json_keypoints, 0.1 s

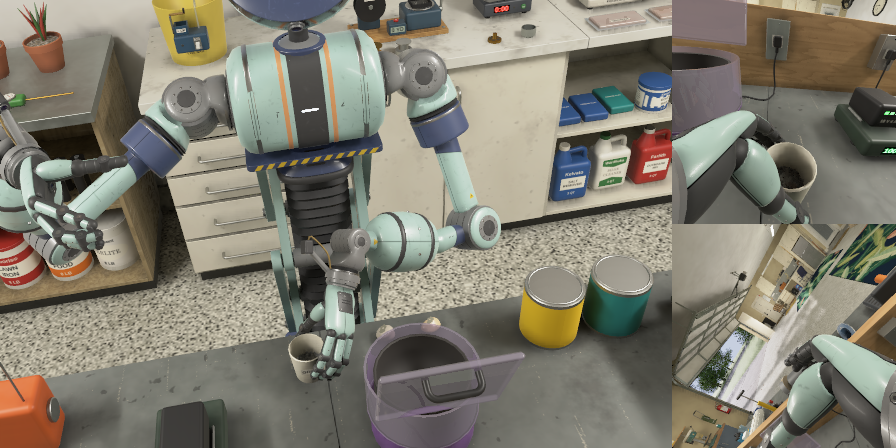R 536 -298 1441, 25 97 -3, 96 -25 -15, 96, tips 15 -12 123, 21 106 124, 4 106 125, -13 107 122. L 440 -77 953, 14 -62 -78, -98 -21 -1, 86, tips 15 3 125, 21 -97 125, 4 -97 125, -12 -99 122. Camera 1256 -70 1925, -77 7 -64, 15 98 -8
{"right": {"points": [505.9, -413.8, 1444.6, 480.8, -283.0, 1450.2, 591.6, -312.4, 1432.6], "thumb": [14.9, -12.0, 123.1], "index": [21.1, 105.6, 124.2], "middle": [3.9, 106.3, 125.3], "ring": [-12.5, 106.7, 121.6]}, "left": {"points": [424.0, -2.9, 1046.3, 388.6, -87.8, 952.9, 492.0, -66.0, 953.7], "thumb": [15.0, 3.4, 124.6], "index": [21.0, -97.3, 125.1], "middle": [4.1, -97.2, 125.2], "ring": [-12.4, -98.6, 121.6]}}

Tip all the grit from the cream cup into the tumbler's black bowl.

{"right": {"points": [505.8, -413.8, 1444.5, 480.7, -283.0, 1450.3, 591.5, -312.4, 1432.8]}, "left": {"points": [424.7, -4.8, 1042.7, 388.9, -89.8, 949.3, 493.2, -67.9, 950.2], "thumb": [15.3, 4.9, 123.9], "index": [21.0, -97.7, 125.0], "middle": [4.1, -97.3, 125.2], "ring": [-12.5, -98.4, 121.6]}}
